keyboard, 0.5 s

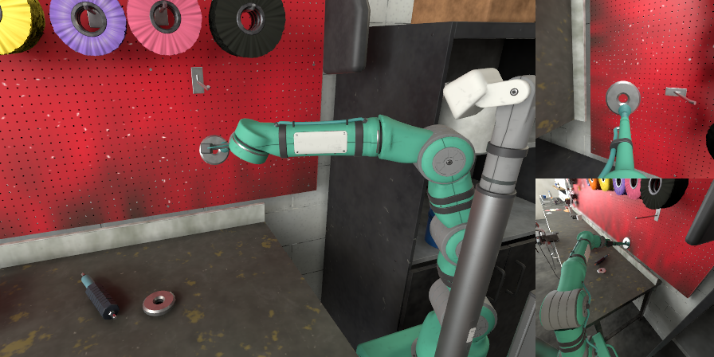R -131 296 984, -32 31 89, -30 -93 22, 0. Camera 703, 0 38 93, 100 0 0

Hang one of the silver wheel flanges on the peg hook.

> a1 r52
